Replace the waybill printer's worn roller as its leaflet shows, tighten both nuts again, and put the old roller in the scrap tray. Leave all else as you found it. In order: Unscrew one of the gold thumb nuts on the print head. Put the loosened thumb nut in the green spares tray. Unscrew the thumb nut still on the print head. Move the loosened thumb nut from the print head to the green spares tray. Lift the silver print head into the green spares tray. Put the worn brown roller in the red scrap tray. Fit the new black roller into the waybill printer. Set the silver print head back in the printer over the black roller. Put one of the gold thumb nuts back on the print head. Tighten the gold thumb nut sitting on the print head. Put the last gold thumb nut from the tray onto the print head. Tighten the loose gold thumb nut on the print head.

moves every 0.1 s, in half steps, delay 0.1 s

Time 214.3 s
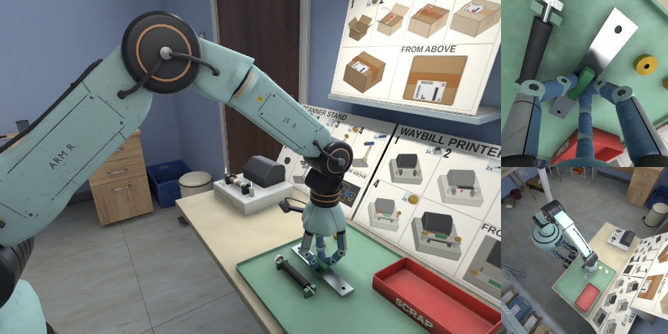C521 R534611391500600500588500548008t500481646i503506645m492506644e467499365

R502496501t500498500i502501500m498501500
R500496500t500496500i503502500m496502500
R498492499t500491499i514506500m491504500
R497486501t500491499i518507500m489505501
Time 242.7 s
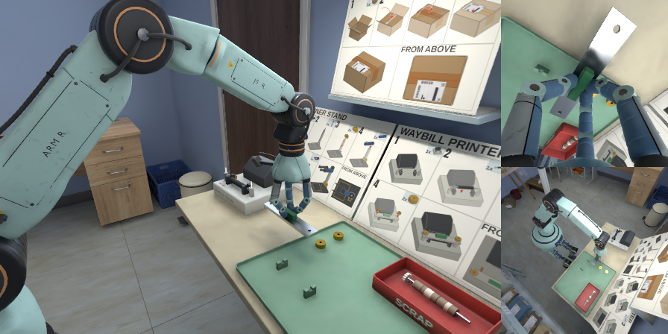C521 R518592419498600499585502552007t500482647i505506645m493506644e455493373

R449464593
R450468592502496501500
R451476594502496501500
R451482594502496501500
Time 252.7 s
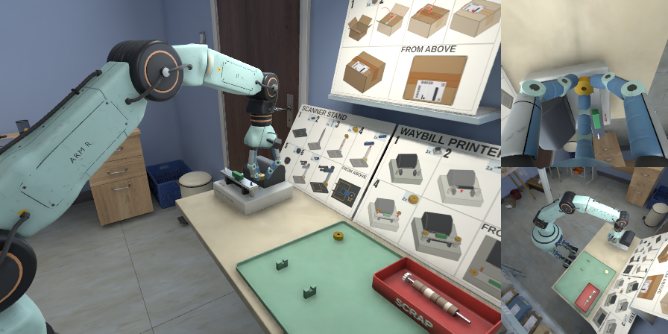C521 R501585459496600496400496501019t500482646i515508646m484509647e451507394

R429490592503426502500
R431494589504430500500
R432496590506432499500
R440496578506440499500
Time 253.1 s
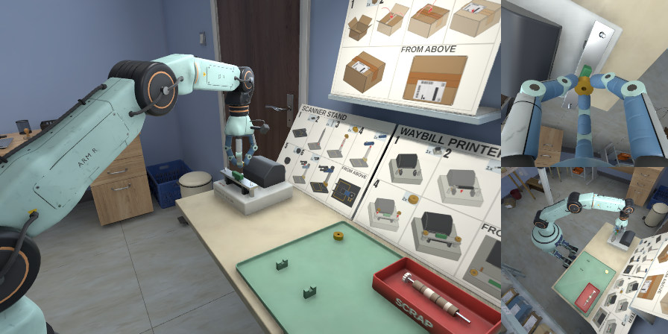C521 R485583479497600496415496448019t500482646i515508646m484509647e445516405

R454500561506454499500
R468500541506468499500
R481500526504480500500
R491500513
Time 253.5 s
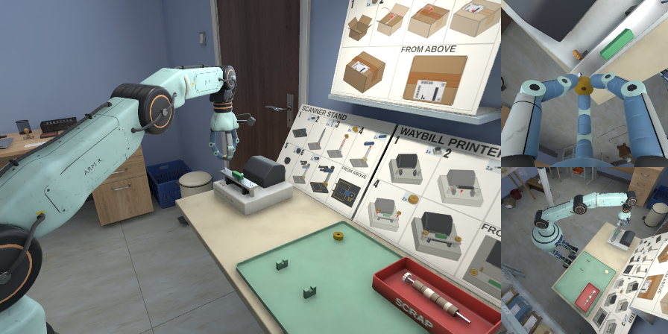C521 R474582493500600499439499421019t500482646i515508646m484509647e440527414

Rt500511495i488495494
R500500500501500498500
hold
hold
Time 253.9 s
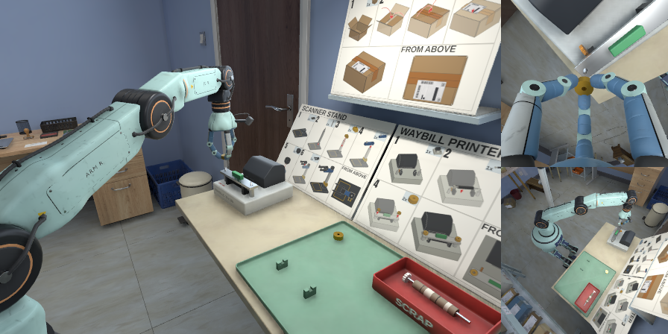C521 R473583494500600500442500418019t500482646i515509646m484509647e439529415

R502502501
R500506500
R498510499
R499510497
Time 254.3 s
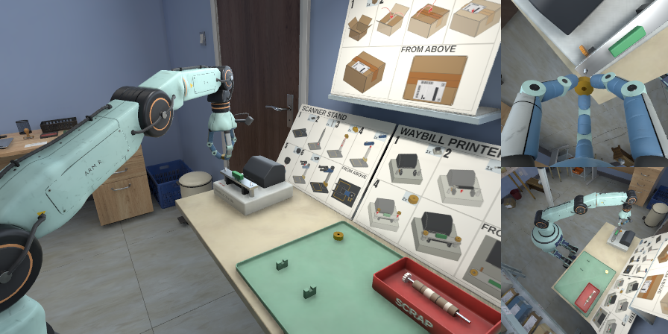C521 R473583494500600500442500418019t500482646i515509646m484509647e439528414

R501510498
R500510500
R500512500
R498512499
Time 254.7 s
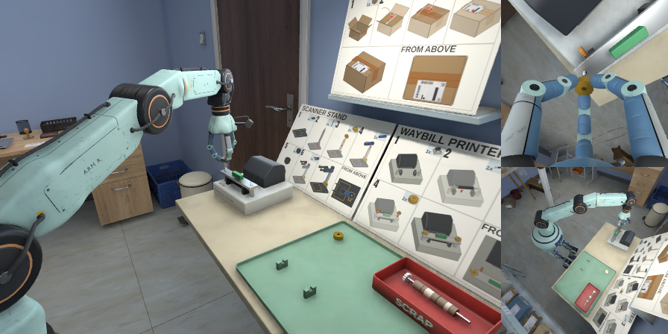C521 R473585494500600500442500418019t500482646i515509646m484509647e439527414

R499510497
R500510500
R500512500
R500512500
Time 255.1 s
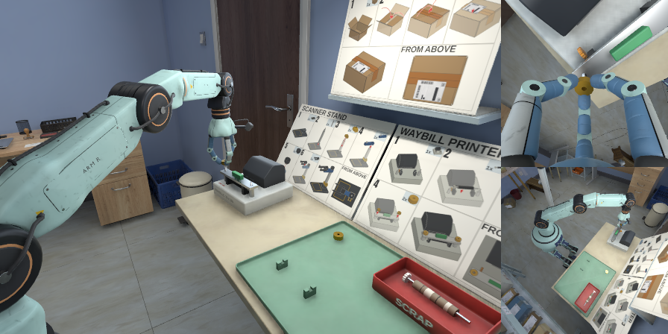C521 R473588494500600500442500418019t500482646i515509646m484509647e439526414

R500510500
R500510500
R500512500
R500512500
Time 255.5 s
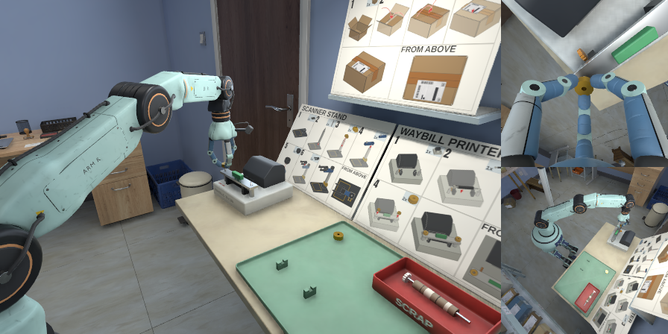C521 R473590494500600500442500418019t500482646i515509646m484509647e439526414

R500510500
R500508500
hold
R500504500
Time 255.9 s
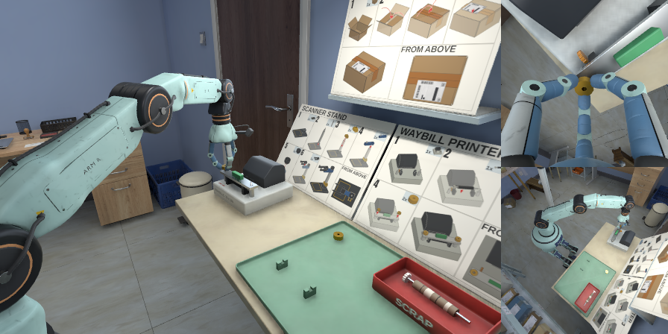C521 R473592494500600500442501418019t500482646i515509646m484509647e439526414

hold
hold
R500504500500546500500
R498504499500592500500
R498504499500610500500
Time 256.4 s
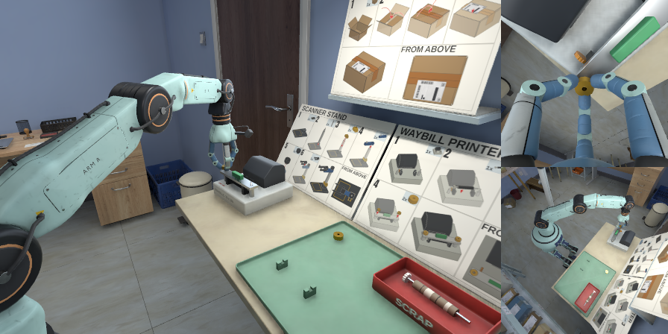C521 R473592494500600501425501434019t500482646i515509646m485509647e439526414

R498504499500614500500
R498504499500614500500
R498504499500610500500
R497504501500612500500
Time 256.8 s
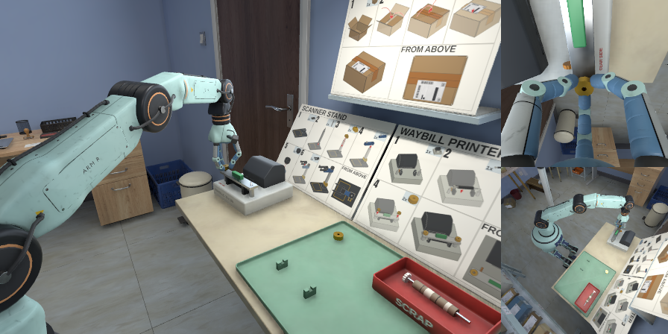C521 R473592494500600501401500511019t500482646i515508646m485509647e439525413

R499504502499612502500
R499504502499612502500
R499504502500612500500
R499504502500612500500
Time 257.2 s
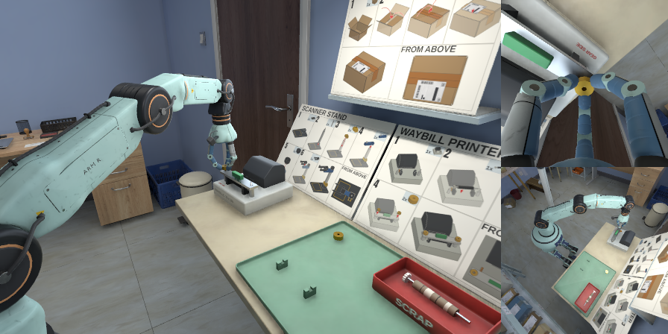C521 R473592494500600500442500581019t500482646i515508646m485509646e439526414

R499504502500612500500
R499506502500612500500t499511495i488495495m514490492
R499506502500612500500
R499504502500612500500
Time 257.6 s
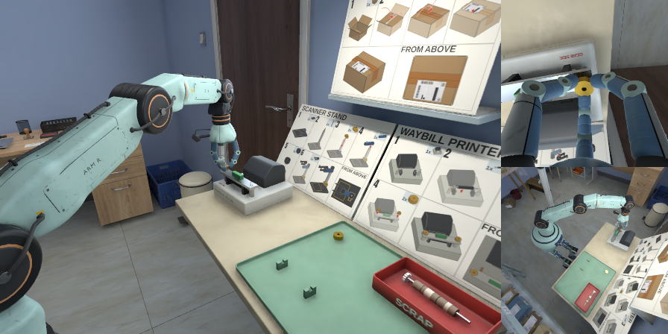C521 R473592494500600500520500598019t500482646i515508646m485509646e439526414

R499504502500614500500
R500506500500612500500
R502506501500614500500
R502504501500612500500
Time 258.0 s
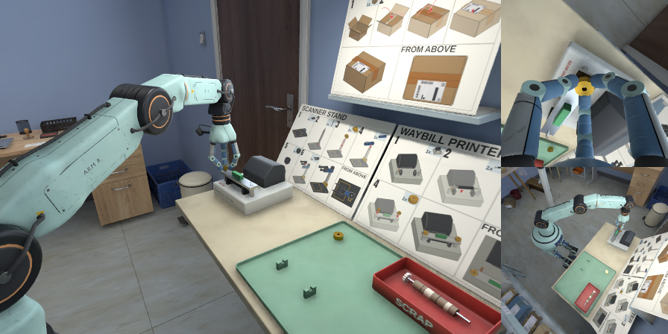C521 R473592494500600500587500550019t500483646i515509646m485509646e439527414

R500504500501612498500
R500506500501612498500
R502506501500614500500
R502506501500614500500
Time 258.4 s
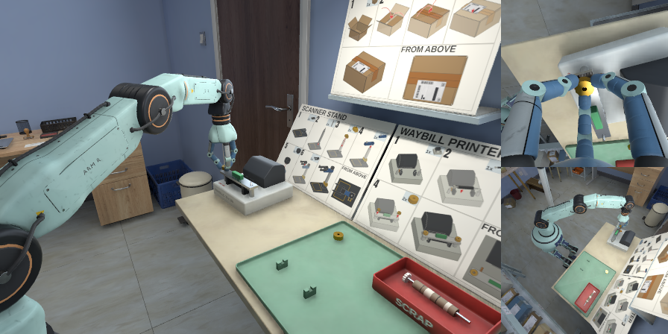C521 R473592494500600500595500470019t500483646i515509646m485509646e439526414

R500506500500614500500
R500506500500612500500
R501506498500610500500t500508496i491497496m510492494
R501506498498610499500t500503499i497499499m504497499
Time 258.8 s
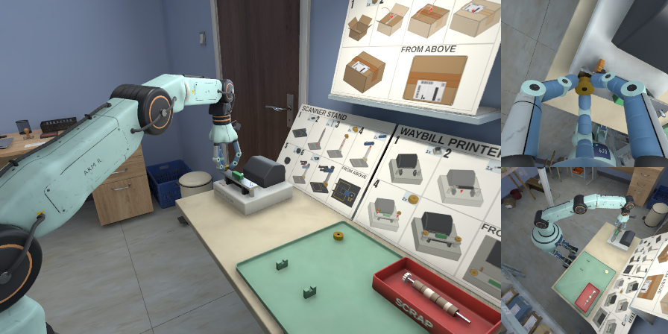C521 R473593494500600500541500409019t500483646i515508646m485509646e439527414

R500506500498598499500t500499500i501501500m499501500
R500506500500520500500t500497500i503502500m497502500
R500504500500436500500t500496500i503502500m496502500
R500500500500396500500
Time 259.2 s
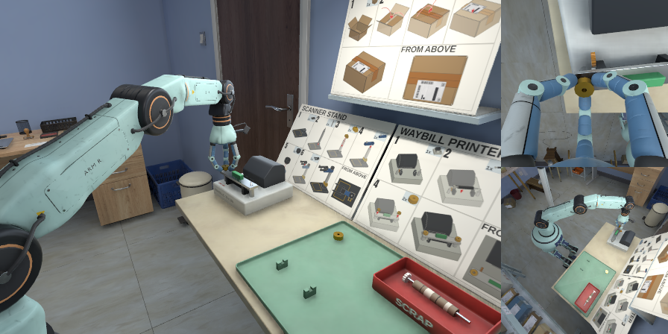C521 R473593494500600500506500400024t500480646i518510646m483511647e439527414

R498498499500390500500
R500498500500390500500i501501500
R500498500499388502500t500499500m499500500
R500500500499390502500
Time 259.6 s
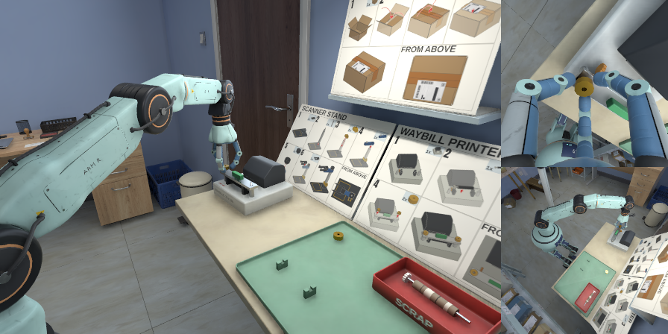C521 R473593494500600500571500429029t500478646i519511646m480512647e439526414

R500500500500390500500
R500498500500388500500
R499498502499390502500
R499500502499392502500
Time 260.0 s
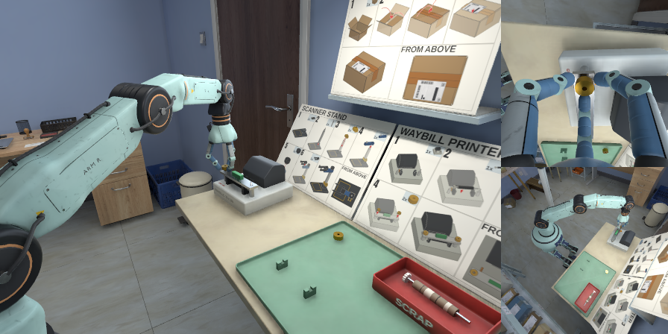C521 R473593494500600500599500515030t500477646i520511646m480512647e439526414

R500500500499388502500
R501498498500388500500
R500500500500392500500
R500500500499390502500
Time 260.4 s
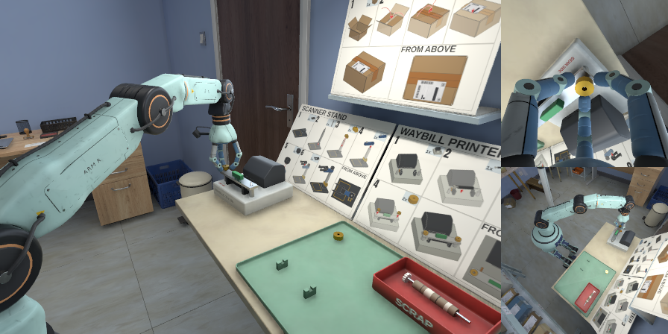C521 R473592494500600500555500584030t500477646i520511646m480512647e439527414

R500502500499390502500
R500500500500390500500
R500498500500390500500
R500500500499390502500
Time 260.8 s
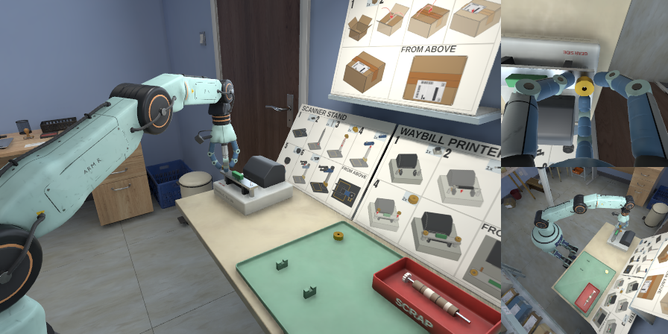C521 R473592494500600500475500597030t500477646i520511646m480512647e439526414

R500502500499388502500
R500500500500388500500
R500498500500392500500
R500500500500390500500
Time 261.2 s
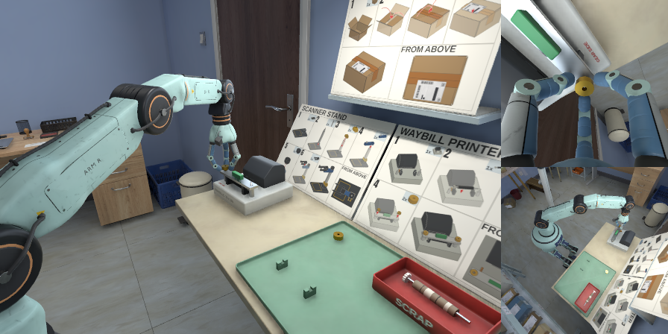C521 R473592494500600500411500546030t500477646i520511646m480512647e439527414

R500502500500390500500
R500500500500390500500
R500500500499388502500t500504500i496498500m505497499
R500500500499390502500
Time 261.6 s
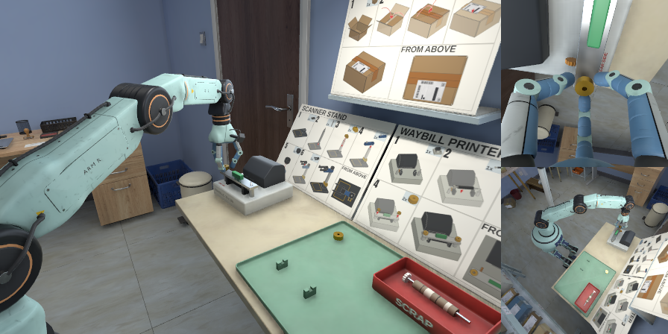C521 R473593494500600500406500465030t500477646i520511646m480512647e439526414

R500500500500398500500t500504500i496498500m505497500
R500500500500434500500t500504500i500499500m504498500
Rt500501499i498498499m502499499
R500500500t500505497i493496496m507497496
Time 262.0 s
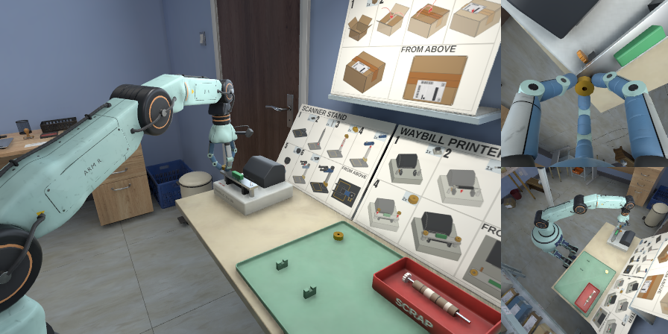C521 R473593494500600500441500419022t500480647i517510647m484509647e439527414

R500500500500500500500t500507497i490494495m509495495
hold
R500498500500508500500i491495496
R500498500501546498500m509496495
R500498500501588498500t500507497m509495495
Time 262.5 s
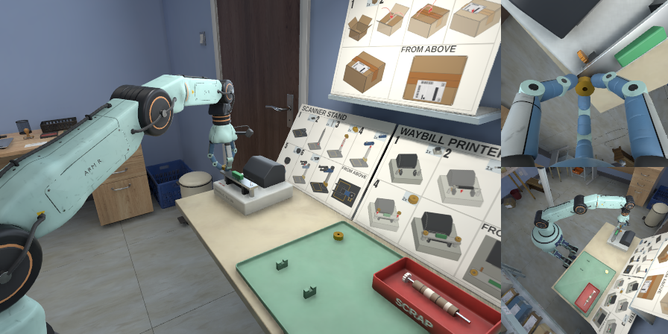C521 R473593494500600500442500419020t500482646i516509646m484508646e439527414

R498498499500608500500i489495495m510494495
R500500500500612500500t500508496i488495494
R500498500500612500500t500510496i487494494m512493494
R498498499501610498500t500509496
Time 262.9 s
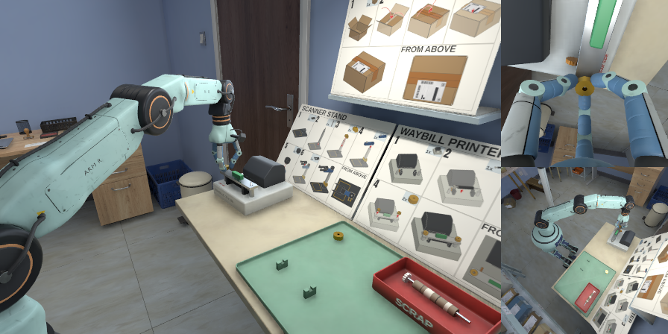C521 R473593494500600500402500481020t500482646i516508646m485509646e439527414

R498500499501610498500
R498498499500610500500
R500498500500610500500
R500500500500612500500i487496494
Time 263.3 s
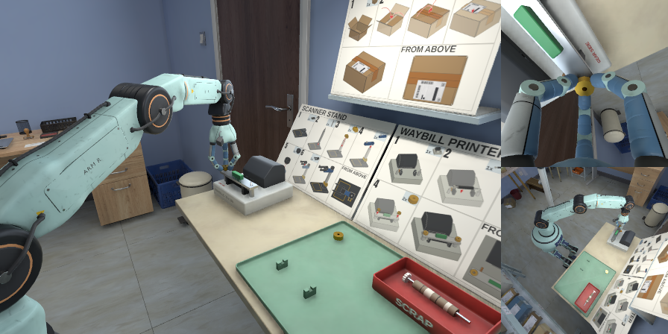C521 R473593494500600500420500559019t500482646i516508646m485509646e439527414

R498498499501612498500
R500498500501612498500
R499500502500610500500
R500500500502610501500
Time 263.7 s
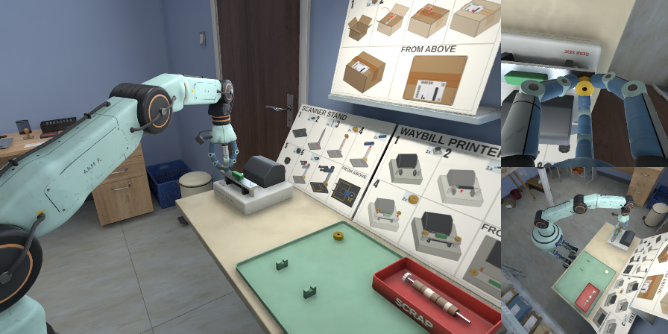C521 R473593494501600500490500600020t500482646i516509646m485509646e439526414

R500498500501612498500
R500498500501610498500
R499500502500612500500
R500500500500610500500
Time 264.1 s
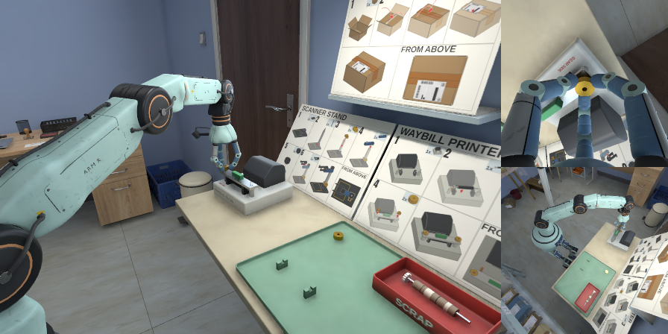C521 R473593494500600500568500574019t500482646i515509646m485509646e439526414

R500498500501612498500m512492493
R500498500501612498500
R500500500500610500500
R500500500500612500500
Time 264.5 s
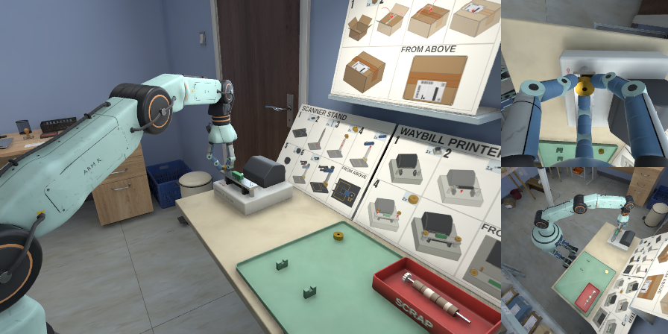C521 R473593494500600500599500510019t500482646i515509646m484508646e439527414

R500498500501612498500
R500498500501610498500
R500498500501610498500
R500498500500610500500t500507497i491496496m510495495
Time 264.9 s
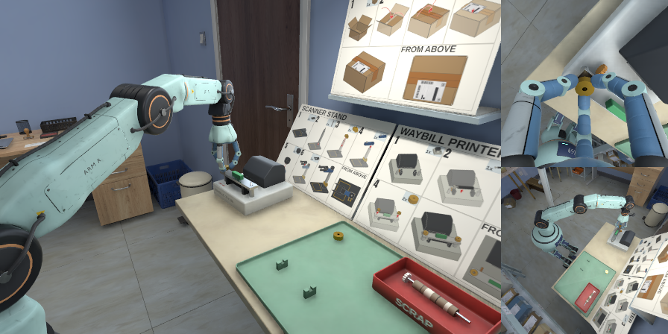C521 R473593494500600500566500425019t500482646i515509646m484508646e439527414

R500500500500610500500t500502499i497499499m503498499
R500500500501596498500t500499500i501501500m499500500
R500498500500518500500t500497500i502502500m497501500
R500500500500434500500t500497500i502502500
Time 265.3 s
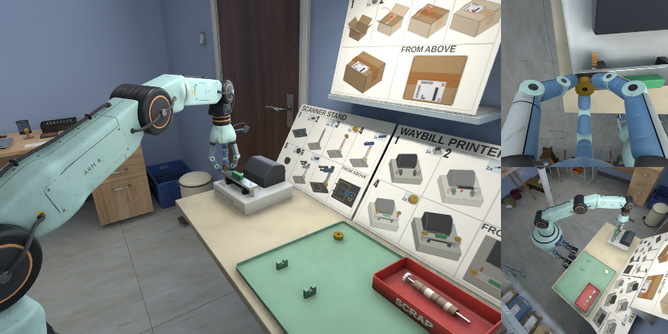C521 R473593494500600500494500400022t500481646i517509646m484509646e439526414

R500502500500396500500
R500500500500390500500m499501500
R500500500499392502500
R500500500499390502500i501500500m499501500
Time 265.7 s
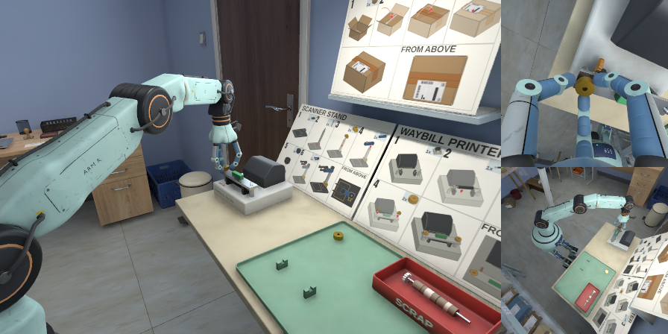C521 R473593494500600500554500416027t500478646i518511646m481510646e439526414

R500500500500388500500t500499500m499501500
R500500500500390500500i502500500m499501500
R500500500500388500500
R500500500499388502500m499501500
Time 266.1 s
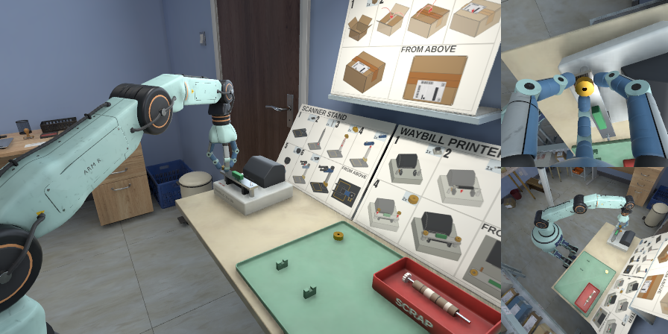C521 R473593494500600500599500483029t500477646i519511646m480511646e439527414

R500498500499390502500
R500500500500390500500
R500500500500390500500
R500500500499388502500
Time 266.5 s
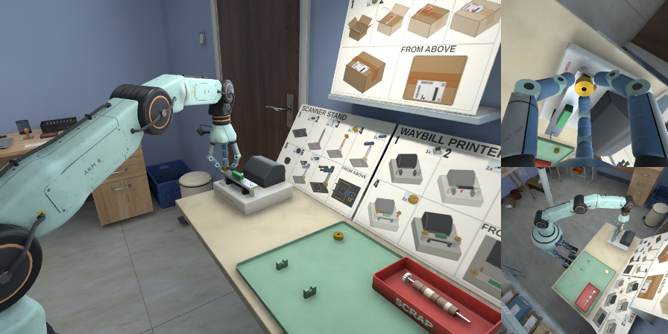C521 R473593494500600500578500562030t500477646i520511646m480512646e439527414

R500502500499388502500
R500500500500390500500
R501500498500388500500
R500500500500388500500
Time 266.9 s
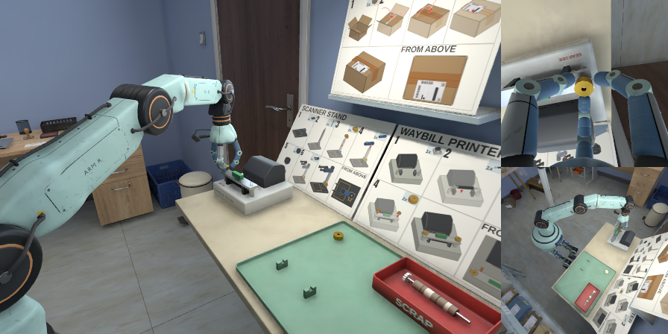C521 R473593494500600500507500600030t500477646i520511646m479512646e439527414

R500500500499388502500
R498500499499388502500
R500500500500392500500
R500500500500390500500
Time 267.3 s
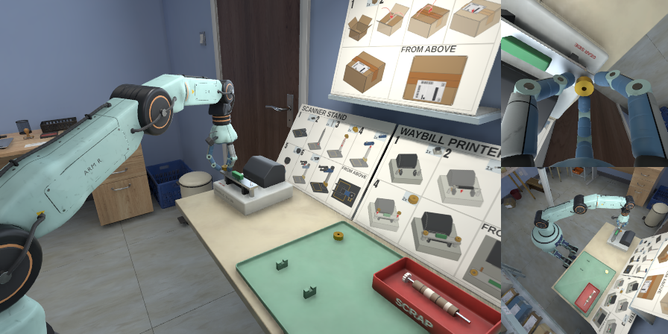C521 R473593494500600500430500571030t500477646i520511646m479512646e439527414

R500500500500388500500
R500500500500388500500
R500500500500390500500
R500500500500390500500t500504500i496498500m504498500
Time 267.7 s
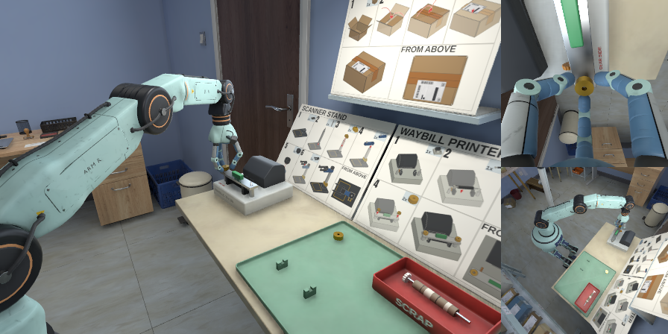C521 R473593494500600500400500496030t500477646i520511646m479512646e439526414

R500500500500390500500
R500500500500396500500i496498500
R500500500500434500500t500499500i496498500m504498500
Ri496498500m504498500
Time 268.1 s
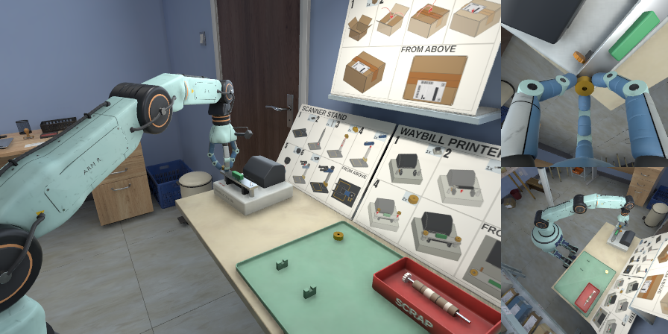C521 R473593494500600500435500424024t500480646i517510647m483510646e439526414

Rt500502499i497498498m503498498
Rt500507498i492495496m508496496
Rt500511496i487493493m513493493
R500500500500508500500i487492493m513493493
R500500500500546500500
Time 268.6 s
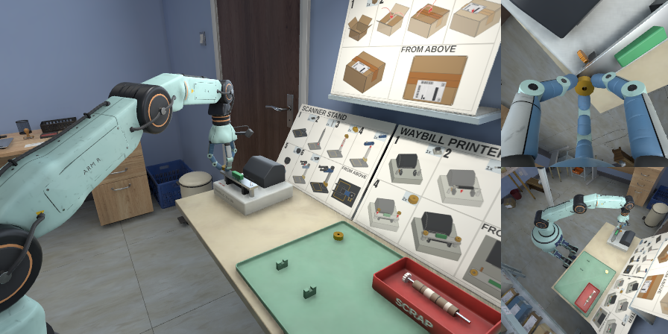C521 R473593494500600500442501418020t500482646i516509646m484509646e439526414

R500500500500588500500
R500500500500606500500i486493493
R500500500500610500500
R500500500500610500500
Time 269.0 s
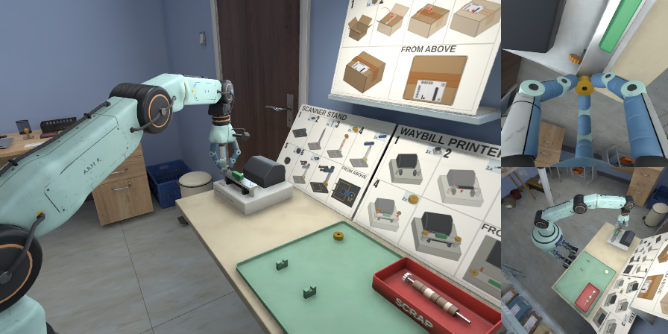C521 R473593494500600500413500451019t500482646i516508646m485508646e439526414

R500500500500610500500
R500500500500612500500
R500500500500610500500
R498500499500610500500
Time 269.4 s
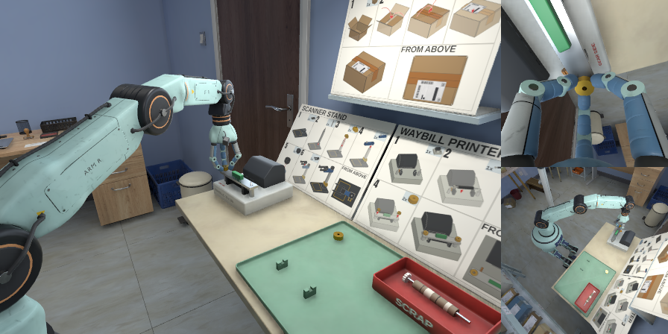C521 R473593494500600500409500542019t500482646i516509646m485508646e439527414

R498500499501610498500
R500500500501610498500
R498500499500612500500
R498500499500610500500
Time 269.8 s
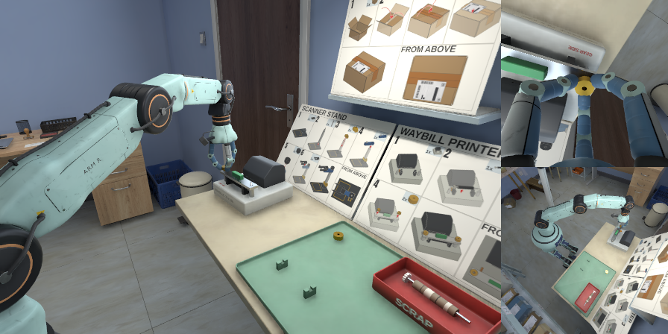C521 R473593494501600500470500595019t500482646i515509646m484508646e439526414

R500500500500610500500
R500500500500612500500
R500500500501612498500
R497500501501612498500t500509496i487494493m513495494
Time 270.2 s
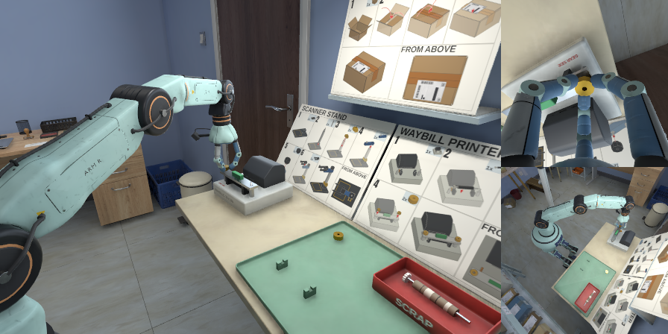C521 R473593494500600500550500587019t500482646i515509646m484508646e439527414

R497500501500610500500
R500500500500610500500
R500500500501610498500
R500500500501610498500
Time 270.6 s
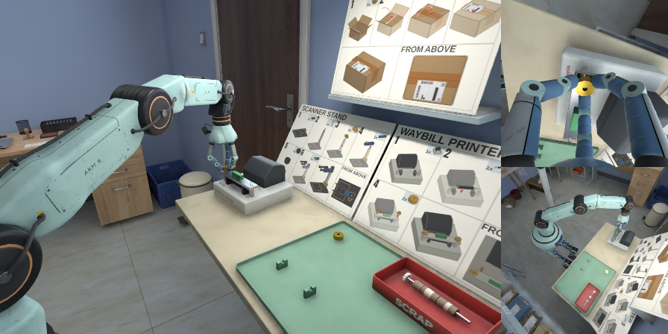C521 R473593494500600500598500520019t500483645i515509646m484509646e439527414

R500500500501612498500
R500500500500610500500
R500500500500610500500
R502500501501610498500
